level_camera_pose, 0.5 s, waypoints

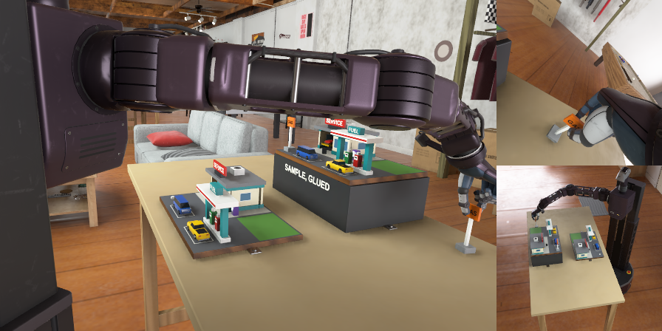R 459 246 669, 0 100 0, 98 0 18, 6, tips 13 25 104, 13 53 106, 6 36 62, -9 33 56, -18 33 50. Base. Camera 1187, 1 25 97, 100 -3 0
R615561417500600500598500518006t500500500i500500500m500500500r500500500l500500500 B500500500

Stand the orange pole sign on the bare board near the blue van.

R615562417500600500598500518000t500507501i501490500m500501500l500500499
